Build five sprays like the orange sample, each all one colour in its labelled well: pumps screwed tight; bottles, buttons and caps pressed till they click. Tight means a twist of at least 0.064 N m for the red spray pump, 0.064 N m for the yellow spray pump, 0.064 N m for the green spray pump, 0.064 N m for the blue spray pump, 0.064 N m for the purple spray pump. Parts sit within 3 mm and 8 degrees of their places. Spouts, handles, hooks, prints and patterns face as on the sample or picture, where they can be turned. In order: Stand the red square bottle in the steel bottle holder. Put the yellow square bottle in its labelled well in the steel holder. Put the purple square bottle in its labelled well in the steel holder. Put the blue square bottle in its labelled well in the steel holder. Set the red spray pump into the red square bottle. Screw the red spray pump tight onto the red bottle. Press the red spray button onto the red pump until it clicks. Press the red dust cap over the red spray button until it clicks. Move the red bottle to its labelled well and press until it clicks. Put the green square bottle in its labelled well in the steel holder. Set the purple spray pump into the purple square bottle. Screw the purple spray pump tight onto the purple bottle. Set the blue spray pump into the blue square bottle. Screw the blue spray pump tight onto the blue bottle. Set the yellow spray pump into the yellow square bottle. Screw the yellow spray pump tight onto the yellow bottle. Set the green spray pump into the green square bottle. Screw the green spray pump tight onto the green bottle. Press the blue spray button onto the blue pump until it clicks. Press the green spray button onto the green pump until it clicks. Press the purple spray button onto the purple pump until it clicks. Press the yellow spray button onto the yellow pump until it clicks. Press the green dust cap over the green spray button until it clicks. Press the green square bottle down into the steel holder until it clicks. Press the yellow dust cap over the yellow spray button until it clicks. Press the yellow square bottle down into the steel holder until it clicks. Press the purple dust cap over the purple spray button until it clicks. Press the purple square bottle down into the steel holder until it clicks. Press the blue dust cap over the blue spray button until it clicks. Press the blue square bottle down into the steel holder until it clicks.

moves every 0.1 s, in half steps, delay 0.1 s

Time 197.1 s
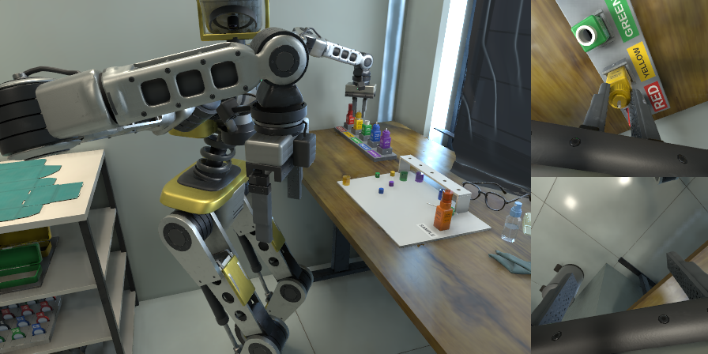C526 R502575367500600500539500592110e432534357 L591623627500600500415500553024e529545597

L500502500500610500500
L500502500500610500500
L502502500500610500500
L502502500500610500500
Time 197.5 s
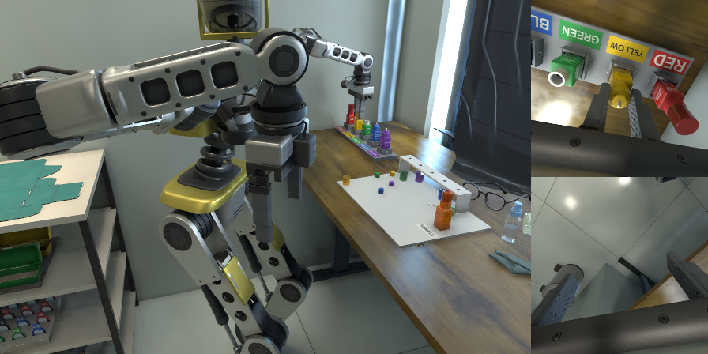C526 R502576367500600500539500592110e432534357 L591623627500600500481500598024e529546597

L502502500500608500500
L500502500500608498500
L500502500500610498500
L502502500498610500500
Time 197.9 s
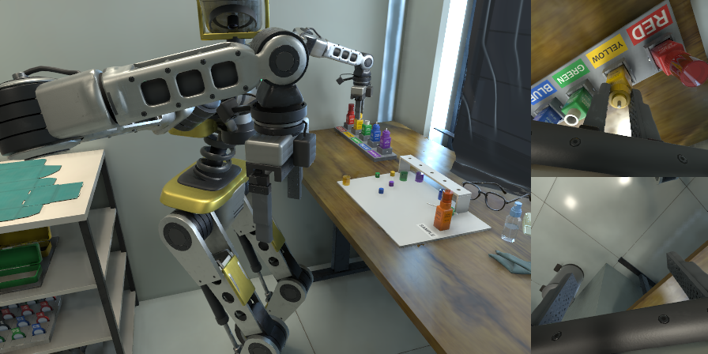C526 R502576367500600500539500592110e432534357 L590623627500600500558500581024e529546597

L502502500498586500500
L502502500500542500500
hold
hold
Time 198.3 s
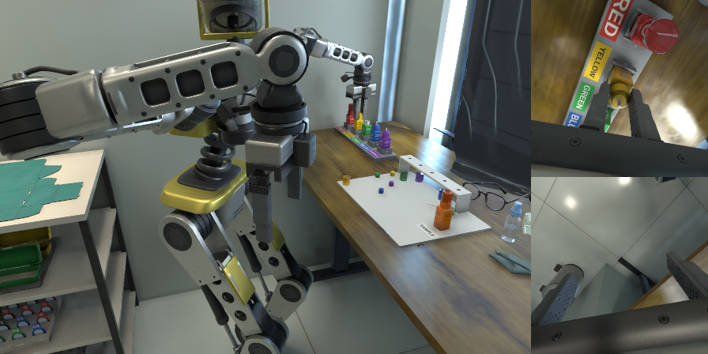C526 R502576367500600500539500592110e432534357 L591623627499600500590501543024e530546596

L500502500500546498500
L500502500498592498500
L500502500498608500500e496506504
L502502500500608500500
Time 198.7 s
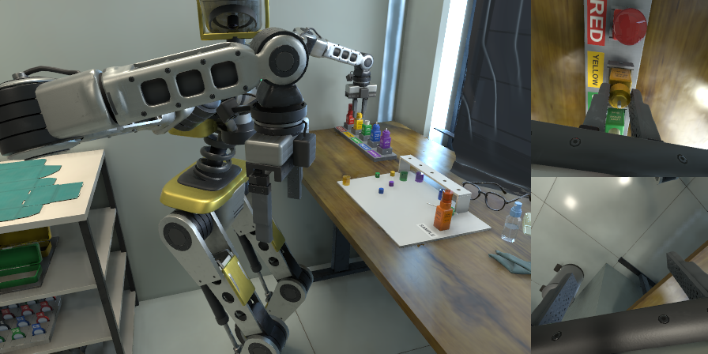C526 R502576367500600500539500592110e432534357 L591623627500600500600500501024e530546596

L500502498500610500500
L500502500500602500500
L500502500498564500500
L500502500498524500500
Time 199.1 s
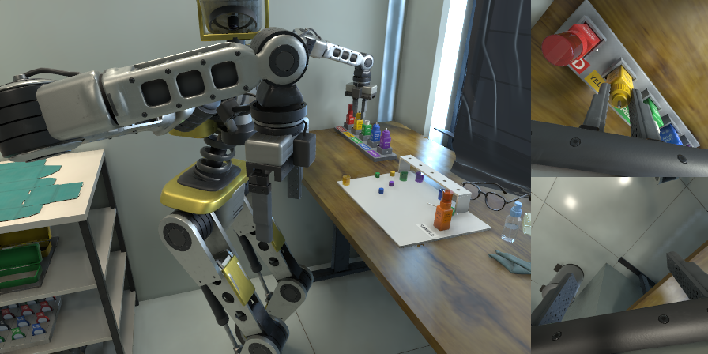C526 R502576367500600500539500592110e432534357 L591623627499600500574501432024e529546597

hold
hold
L500502498500498500510
hold
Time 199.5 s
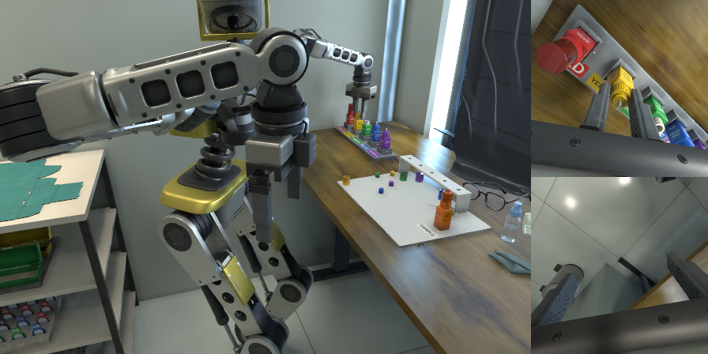C526 R502576367500600500539500592110e432534357 L591623627499600500570500429024e529546597

hold
hold
L500500502500498500500
L500500502500484500500
L500500500500466500500
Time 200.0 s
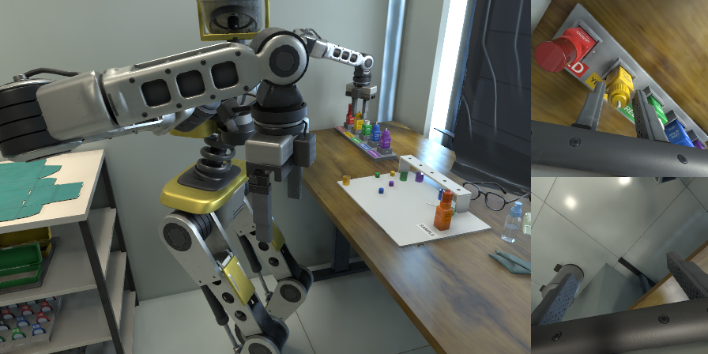C526 R502576367500600500539500592110e432534357 L591624627499600500571500430034e529546597

L500500500500434500500
L500500500500406500500
L500500500500392500500
L500500500500390500500
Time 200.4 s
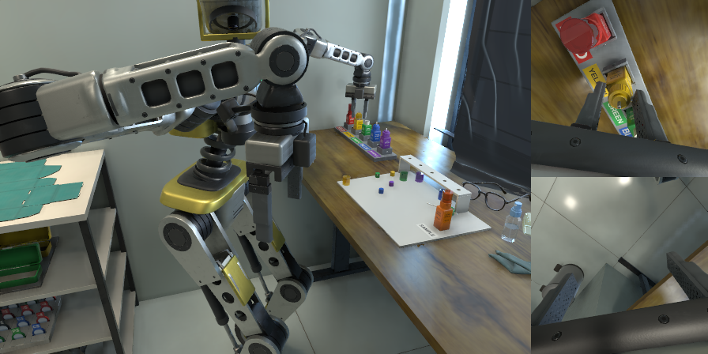C526 R502576367500600500539500592110e432534357 L591624627499600500595500469034e530546596

L500498500500390500500
L500498500502390500500
L500500500502390500500
L500500500500390500500e498504504
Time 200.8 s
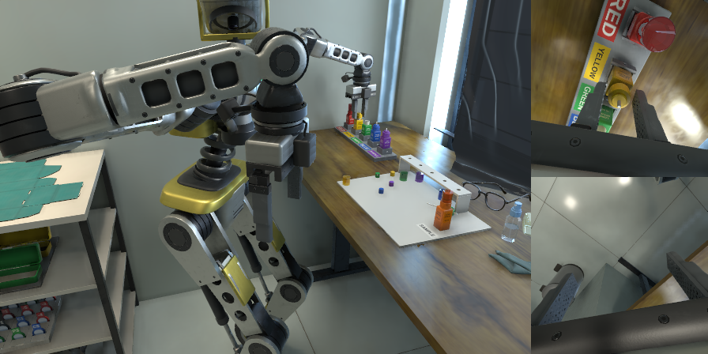C526 R502576367500600500539500592110e432534357 L591623627500600500587500549034e530546596

Re496494502 L500500500500390500500
L500500500500390500500
L500500500500390500500
L500500500500390500500
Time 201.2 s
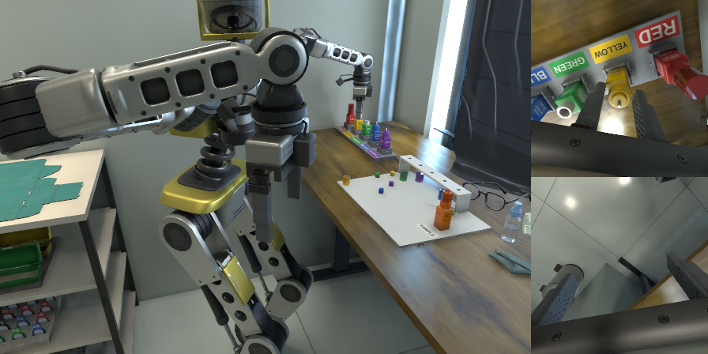C526 R502575367500600500539500592110e432534357 L591623627500600500523500597034e529546597

L500500500500392500500
L500500500500392500500
L500500500500390500500
L500500500500390500500
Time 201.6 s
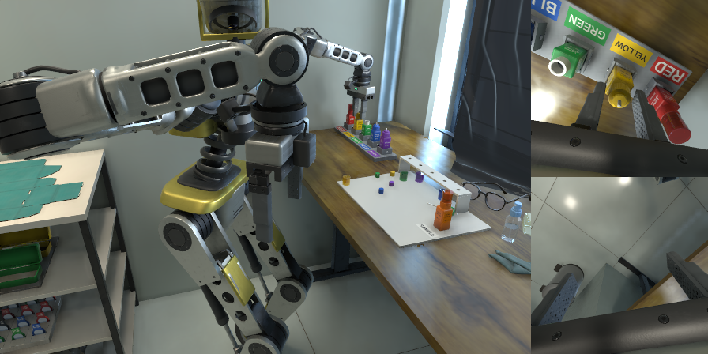C526 R502576367500600500539500592110e432534357 L591623627500600500445500583034e530545596

L502500500500390500500
L500500500500396500500
L500500500500422500500e496504504
L500500500500454500500
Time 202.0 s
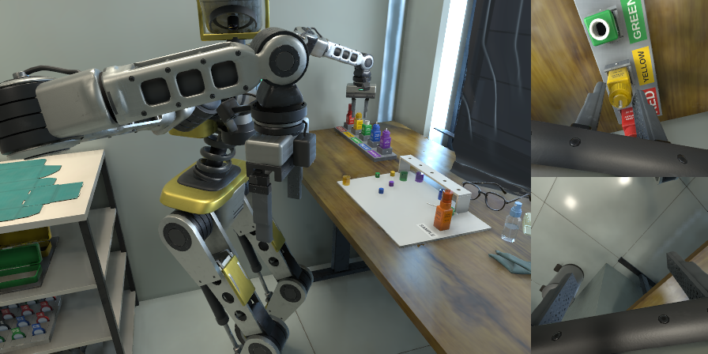C526 R502576367500600500539500592110e432534357 L591623627500600500402500517034e530545596

L500500500500478500500
hold
hold
L500498500500502500486
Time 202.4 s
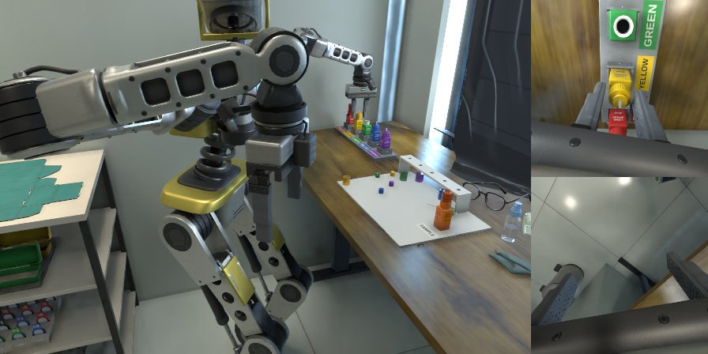C526 R502576367500600500539500592110e432534357 L591623627500600500400500495034e530546596

hold
L500500500
hold
L500502500500506500500
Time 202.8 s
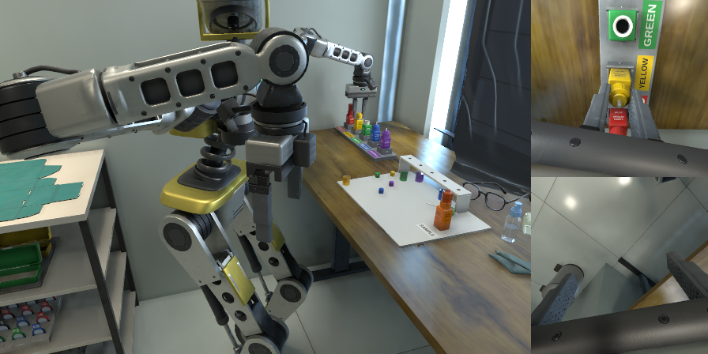C526 R502576367500600500539500592110e432534357 L591623627500600500400500496024e530546596

L500502500500542500500
L500502500500584500500
L500504500500602500500
L500504500500604500500
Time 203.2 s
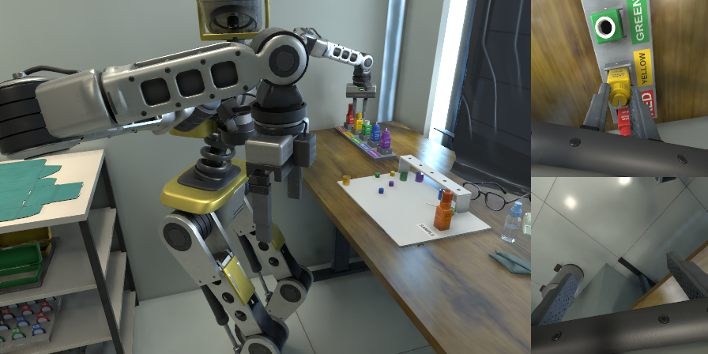C526 R502576367500600500539500592110e432534357 L591623627500600500404500527024e530546596

L500504500500604500500
L500504500500604500500
L500504500500606500500
L500504500500606500500
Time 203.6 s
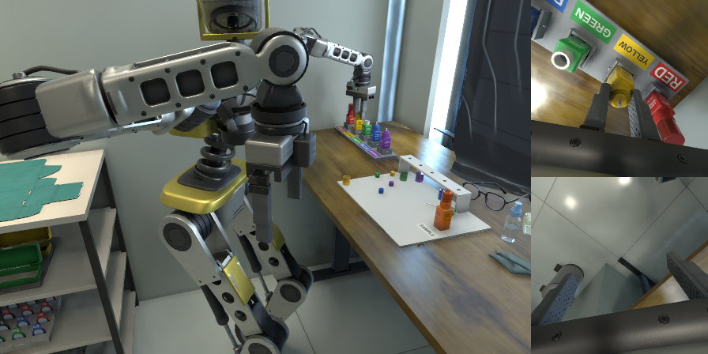C526 R502576367500600500539500592110e432534357 L591623627500600500451500587024e530545596

L502504500500604500500
L502504500500604500500
L500504500500606500500
L500504500500606500500
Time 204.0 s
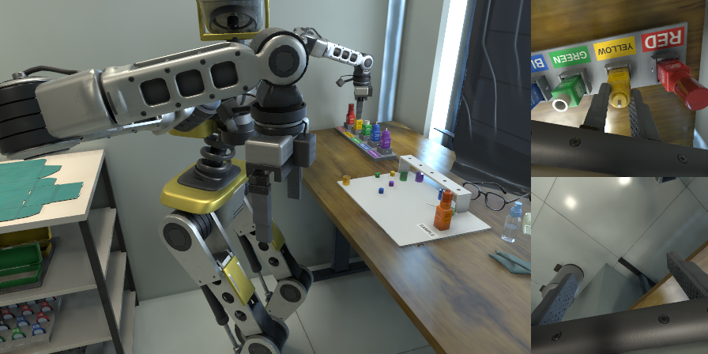C526 R502576367500600500539500592110e432534357 L591623627500600500527500596024e530546596

L500504500500604500500e498506502
Re500500500 L502504500500604500500
L502504500500606500500
L502504500500606500500
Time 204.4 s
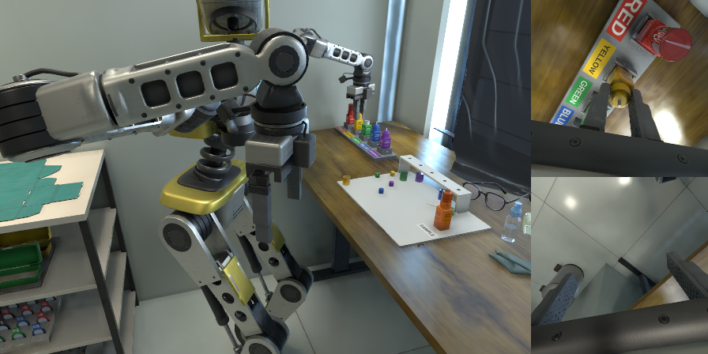C526 R502576367500600500539500592110e432534357 L591624627500600500587500549024e530546596

L500504500500604498500
L500504500500604498500
L502504500500606500500e500506502
L502504500500598500500
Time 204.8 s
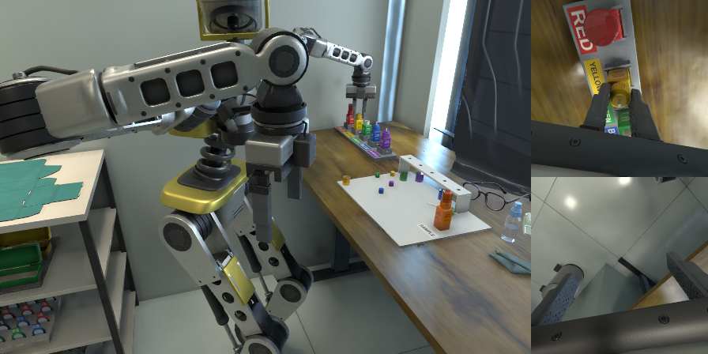C526 R502576367500600500539500592110e432534357 L590624627500600500596500473024e529546597

L502504500500562500500
hold
hold
hold
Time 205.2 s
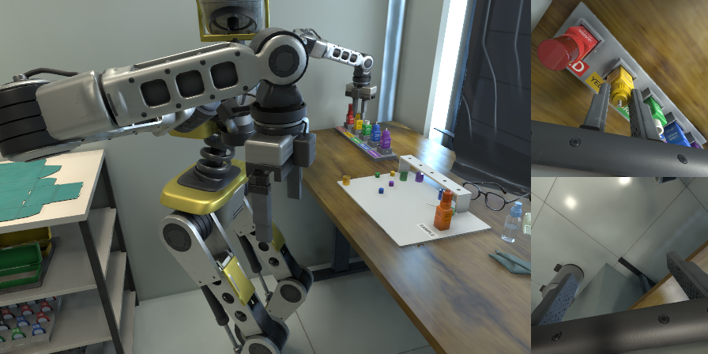C526 R502576367500600500539500592110e432534357 L591624627500600500573500432024e529546597

L500500500500500500500
hold
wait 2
L500502500500500500510
hold
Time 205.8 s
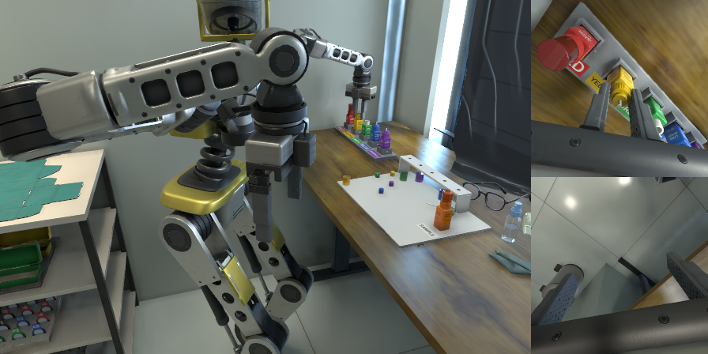C526 R502576367500600500539500592110e432534357 L591624627500600500573500432027e529546597

hold
hold
L500500500500494500500
L500500500500478500500
L500500500500456500500
